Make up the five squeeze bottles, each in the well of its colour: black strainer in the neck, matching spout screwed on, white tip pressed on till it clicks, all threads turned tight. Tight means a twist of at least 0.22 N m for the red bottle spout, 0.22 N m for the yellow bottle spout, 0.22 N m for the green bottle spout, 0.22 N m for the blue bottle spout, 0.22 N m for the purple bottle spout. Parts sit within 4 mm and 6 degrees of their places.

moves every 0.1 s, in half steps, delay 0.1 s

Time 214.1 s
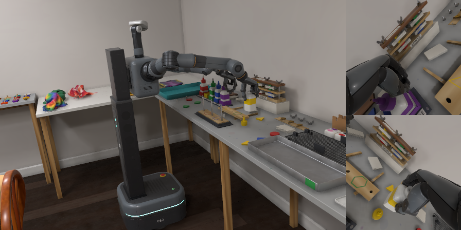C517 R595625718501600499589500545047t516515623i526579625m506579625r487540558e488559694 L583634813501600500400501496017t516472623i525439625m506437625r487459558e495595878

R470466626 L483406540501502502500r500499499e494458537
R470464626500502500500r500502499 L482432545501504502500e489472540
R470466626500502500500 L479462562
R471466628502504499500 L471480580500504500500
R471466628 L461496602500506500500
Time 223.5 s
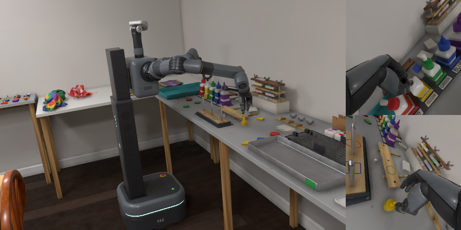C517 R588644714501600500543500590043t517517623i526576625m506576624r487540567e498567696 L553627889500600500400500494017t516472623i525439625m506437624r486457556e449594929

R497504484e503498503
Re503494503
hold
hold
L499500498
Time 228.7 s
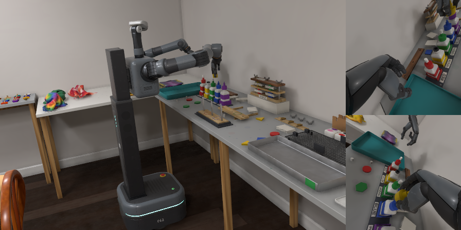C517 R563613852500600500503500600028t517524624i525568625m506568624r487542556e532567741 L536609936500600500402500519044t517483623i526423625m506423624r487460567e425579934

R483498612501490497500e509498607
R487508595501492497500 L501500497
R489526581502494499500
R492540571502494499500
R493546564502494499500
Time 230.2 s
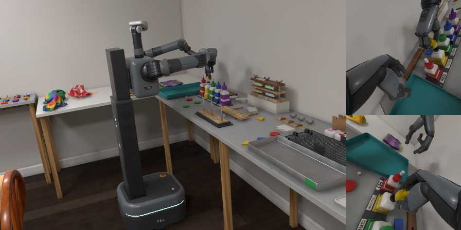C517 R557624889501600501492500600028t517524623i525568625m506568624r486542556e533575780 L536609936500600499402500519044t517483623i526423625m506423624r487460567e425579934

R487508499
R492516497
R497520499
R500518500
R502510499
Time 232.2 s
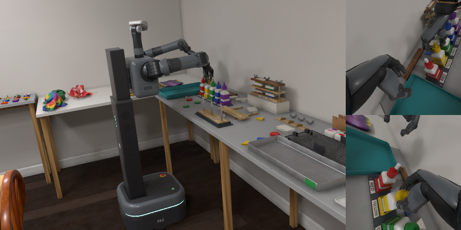C517 R555631889501600500554500584028t516524623i525568625m506569625r486543556e533574777 L536609936500600499402500519044t517483623i526423625m506423624r487460567e425579934

R500500504500614500500
R500500504500618500500t503516496m500491497
R501500502500618500500t503515497i499492498m500492497
R498498501499584498500t501507499i500497499m500496499e456504580 L498500501
R497498499497536499500t499500500i500501500m500501500
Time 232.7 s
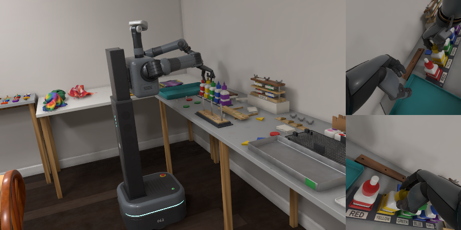C517 R555631890501600501600499499028t517524624i525568625m506568625r486543556e526576796 L536609936500600499402500519044t517483623i526423625m506423624r487460567e425579934

R500498496498510501500t499499500 L501498497
Rt500499500i500502500m500502500
R501490497500500500500t500498500i500502500m500502500
R499474498500496500500t500497500i500504500m500504500
R499450494500490500500t501494500i501507500m500506500r500498504
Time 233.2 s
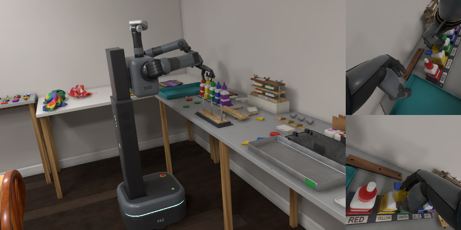C517 R555630889501600500600499490033t516521624i526571625m506571625r486543556e523575800 L536609936500600499402500519044t517483623i526423625m506423624r487460567e425578934

R502430488500484500500t501496500r500499505 L497498499
R505430482500480500500i500503500r500499505
R508448477500474500500r500499506 L501500497
R512472468500460500500r500499505e528480433 L504502489500496500500
R518492455498442501500r500499504e535492404 L509506474500490500500
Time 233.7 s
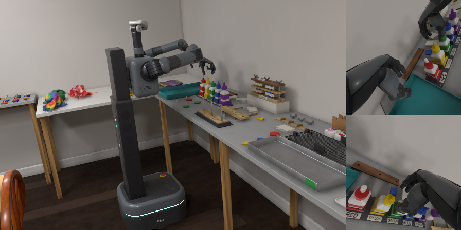C517 R556615885501600500600499510043t517517624i526576625m506577625r487541563e527569792 L536609935500600499402501519044t517483623i526423625m506423624r487460567e425578934

R522500440498426501500e535500380 L518510446500480500500
R524502429501414502500r500500501 L530512417500468500500
R526502423501408502500 L536518397501458502500
R528500424500406500500 L537520390500454500500
R529500431498408501500 L538520392499454498500
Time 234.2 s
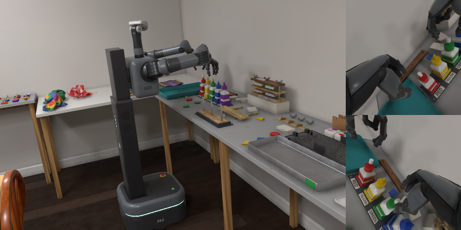C517 R563615866502600500560499580043t517517624i526576625m506577625r487540566e535570757 L544613913500600500401500488044t517483623i526423625m506423624r487460567e433583934

R526502434499412503500 L535520400500456500500
R525502437499414503500 L530518413500462500500
R526502434499412503500 L526514425500468500500
R525500432499410503500 L522512440500474500500
R524500431499408503500e502518521 L515508459500482500500
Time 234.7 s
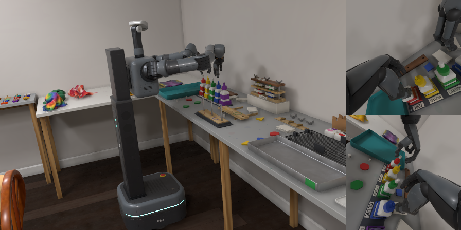C517 R570615848502600499483501599043t517517624i526576625m506577625r487540566e535575747 L552618891500600500410500456044t517483623i526423625m506423624r487460567e453591928

R524500431499406503500e507512541 L506506478499490498500e520500491
R523500433499408503500e507508556 L501502493e506496498
R521504438499416503500e505502561 L500498500500500500500
R517508449496428502500
R513508459496446502500
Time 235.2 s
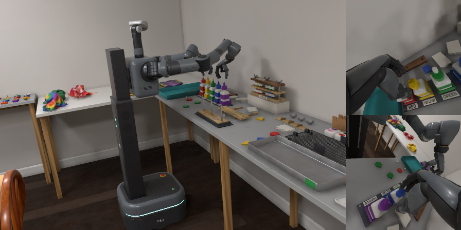C517 R576615833502600501422501562043t517517624i526576625m506577625r487540566e536577757 L553618888500600500412500452044t517483623i526423625m506423624r487460567e456591927

R508506473496464502500
R502502484498480501500
R499500494498492501500
hold
hold
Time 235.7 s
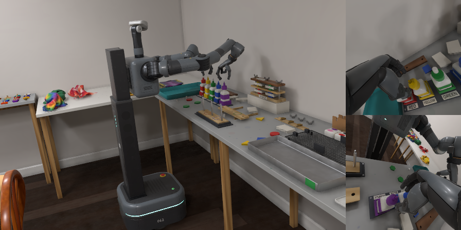C517 R578616827501600500409501542043t517517624i526576625m506577625r487540566e536577764 L553618888500600500412500453044t517483623i526423625m506423624r487460567e456591927

R500520500i500501500 L502520499
R497540499 L504540498
R497558497 L506558498
R498564494t500503500i500496500m500496500 L507562497t500497500i500504499m500503500
R497552497t500506500i499494500m500494500e498518490 L505552496t500495500i499506499m500505500
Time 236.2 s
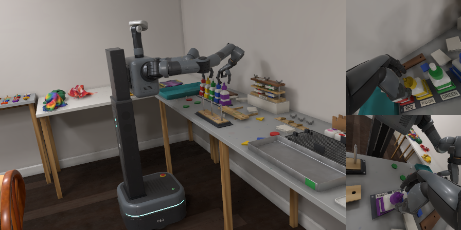C517 R577625827501600500409501543044t517517624i526577625m506577625r487540566e536581763 L553627888500600500412500453044t517483623i526423625m506423624r487460567e456594927

R497532499 L501534497i500505500
R497514499t500505500i499494500m500494500 L500516500t500496500i500504500m500505500
R497506499t500504500i499494500m500494500 L498506501t500497500i500504500m500505500
Rt500501500i499494500m500494500 Lt500497500i500504500m500505500
Rt500504499i500498499m500498499 Lt500497500i500504500m500499500
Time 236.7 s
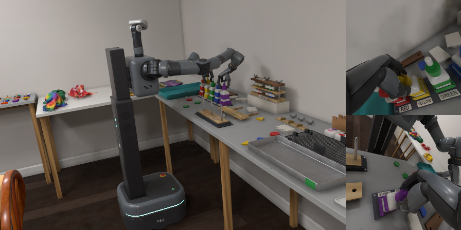C517 R577632827501600500409501542031t517522624i526569625m506569625r487540566e536584762 L554634887500600500412500453031t517478623i526430624m506430625r487460567e455597926

Rt501511498i500496499m500497498r500500498 Lt500501500i500504500m500499500
R502502499500508500500t502517496i500494498m500495497r500500497 L500500500500508500500t500497500i500501500m500503499
R500500500500546500500t502517496i499493498m500493497 L500500500500546500500t500491498i500503499m500506498r500500497
R499500498501588497500t502517496i499491498m500491497r500500497e492506390 L498500501500588500500
R497500497502604499500t502516496r500500497 L498500501500604500500t500490498i500503499r500500497
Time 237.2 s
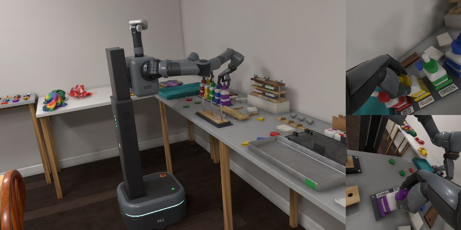C517 R577632827501600499421501562028t516524623i526569625m506569625r487540564e536584757 L554634887500600500404500474029t517477623i525432624m506431624r487460565e453596927

R497500497502602499500e476488390 L498498501500602500500t500489498i500505499m500506499r500500497e474468516
R500500500502600499500r500500497 L501498502500600500500t500488497m500507498r500500497
R498500501502600499500 L502500504500598500500t500486497i499507498m500508498r500500497
R498500501502598499500 L501500502499598498500r500500497
R498500501504594498500r500501498 L500498500497594499500
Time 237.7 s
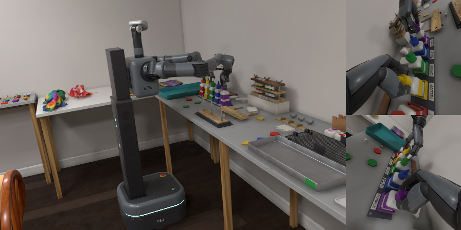C517 R577632826501600498503502600028t516524623i525569625m506568624r487540560e530581730 L554634888500600501421499561028t517476623i525432624m506431624r487459561e449590930

R496500502502590499500e485500471 L501498502500590500500r500499497
R495500504502592499500 L501500502500594500500
R497500503502600499500r500501498e501568508 L503500501500600500500e586494447
R501500502502606499500 L503500501501606502500r500499499e595476433
R503500501502612499500t502515497m500492498r500501499 L503500501503610501500t501487497i500506499r500499499
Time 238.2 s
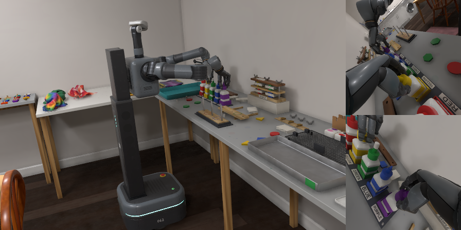C517 R576632827500600499579500562028t516524623i525569625m506568624r487542557e527585725 L554634889501600499496501600028t517476623i525432624m506431625r487459558e466592921

R501498502499584498500t501507499i500496499m500496499 L502498499502584499500t500494499i500503500m500504499
R499498503499540498500t500499500i500501500m500500499r500499501 L500496500503540501500t500501500i500499500m500499500r500501501
R498498501499482498500m500501500r500499501 L497498503503480501500r500501501
R496500500498426501500t500499500i500502500m500502500 L496500502502426499500t500502500i500498500m500498500e438510562
R497500497498398501500t500499500i500502500m500502500 L496500500500398500500t500502500i500498500m500498500
